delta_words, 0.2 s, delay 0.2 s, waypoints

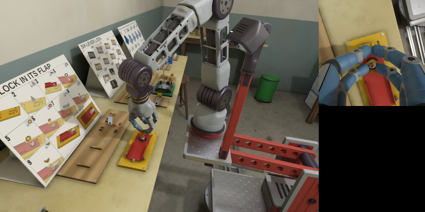R -17 467 667, 14 94 31, 90 0 -43, 0, tips 18 -7 145, 18 7 144, -18 15 146, -18 -13 146. Base. Camera 539, 4 49 87, 100 -8 0

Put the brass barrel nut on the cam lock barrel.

R left 2 down 8 near 1 tipaway 0 open 1t500501500i500499499m500491497r500508497 B500499500
